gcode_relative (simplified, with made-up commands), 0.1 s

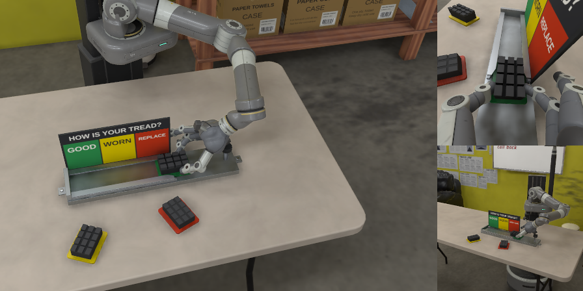R 598 -96 48, -27 -69 -67, -95 32 5, 50, tips 0 -39 175, 30 95 176, 0 34 177, -30 95 176. Base. Camera 1528 -684 1301, -54 42 -73, 57 82 5

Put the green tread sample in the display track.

G91 G1 X-0.1 Y-0.6 Z1.0 A0.0 B0.0 C0.0 S1.8
